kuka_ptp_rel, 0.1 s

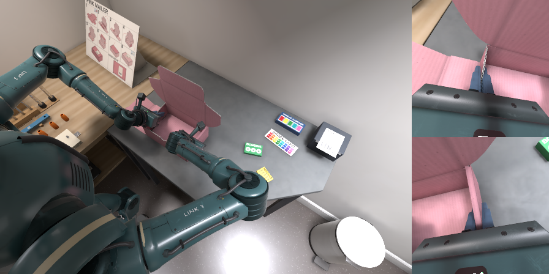R joints 79 31 -114 108 35 -66 97, 480 -106 852, 54 1 -84, 2 -100 0, 9. L joints 78 32 -120 111 12 -71 112, 497 124 860, 76 2 -65, 3 -100 0, 2. Torso joints 438. Base. Camera 176 -366 1594, 40 30 -87, 59 -81 0

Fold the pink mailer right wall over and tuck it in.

R: PTP_REL {A1 -0.05, A2 0.09, A3 -0.04, A4 -0.14, A5 0.03, A6 0.26, A7 -0.21}
R: GRIP(23.9)
L: GRIP(0.0)
